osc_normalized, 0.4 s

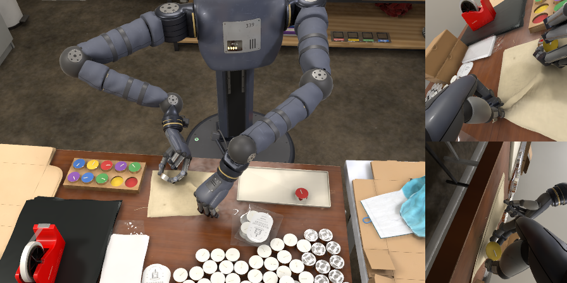R 505 -280 26, 63 -58 -52, 68 74 0, 32, tips 14 21 125, 24 67 126, 6 68 125, -10 41 60, -21 40 54. L 625 -167 17, 0 0 -100, -47 88 0, 0, tips 15 -38 126, 21 -52 126, 4 -51 127, -13 -47 122, -28 -49 109. Base. Camera 1263 -165 1032, -66 2 -76, 10 99 -5

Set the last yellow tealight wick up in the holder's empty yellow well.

[-0.140, -0.230, 0.195, 0.250, 0.230, -0.061, 0.65, 0.001, -0.013, 0.006, 0.000, 0.000, 0.000, 0.000, 0.006, 0.003, 0.001, 0.001, 0.015, -0.002, -0.007, 0.012, 0.000, 0.000, 0.000, 0.000, 0.000, 0.000, 1.00, 0.000, 0.000, 0.000, 0.000, 0.000, 0.000, 0.000, 0.000, 0.000, 0.000, 0.000, 0.000, 0.000, 0.000, 0.000, 0.000, 0.000, 0.000]
